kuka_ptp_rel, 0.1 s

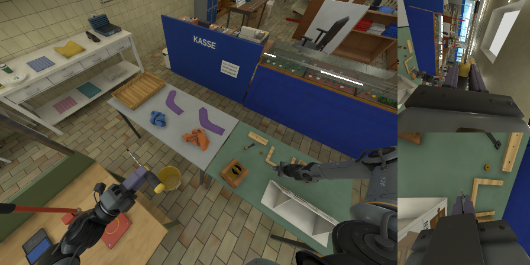R joints 42 77 -123 81 8 -11 47, 242 -624 149, 33 -15 -93, 68 -64 34, 8. L joints 41 73 -77 133 16 13 -32, 407 84 613, 42 -90 9, -3 8 100, 27. Torso joints 758. Base. Camera 222 -29 1056, 48 -22 -85, -42 -91 0

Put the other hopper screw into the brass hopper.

R: PTP_REL {A1 -0.14, A2 -0.28, A3 -0.41, A4 3.07, A5 4.87, A6 -5.47, A7 -7.94}
R: GRIP(0.0)
L: GRIP(0.0)
